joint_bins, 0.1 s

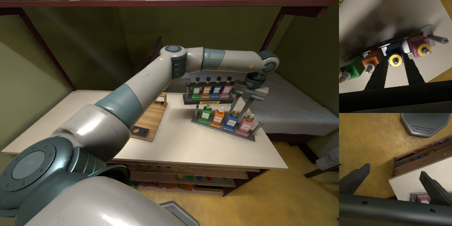R joints 118 58 -92 127 -65 98 -109, 438 -284 258, 0 0 -100, 0 100 0, 128. L joints 97 10 -94 74 -83 90 63, 678 -5 133, 0 0 -100, -2 -100 0, 38. Torso joints 684. Base. Head 34 44. Camera 124 44 552, 59 40 -70, 56 -83 0

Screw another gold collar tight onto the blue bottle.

128 128 128 128 128 128 128 255 127 128 129 128 127 129 95 76 128 128 128 128 128 128
